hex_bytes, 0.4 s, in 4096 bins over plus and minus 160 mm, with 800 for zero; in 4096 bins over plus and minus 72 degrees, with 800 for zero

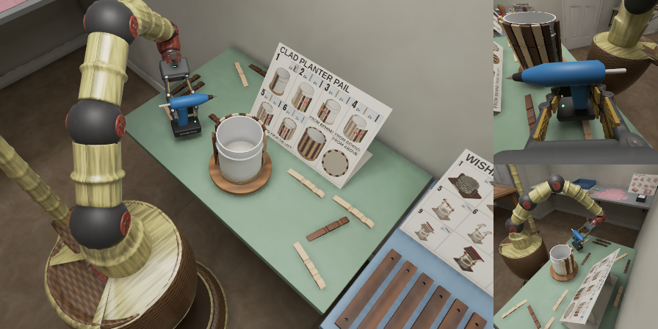R -204 877 787, 24 49 -84, -94 -10 -33, 54. Base. Camera 1001, 0 83 55, 100 0 0

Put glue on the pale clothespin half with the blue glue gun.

5794B8478A4A82872C984800800800
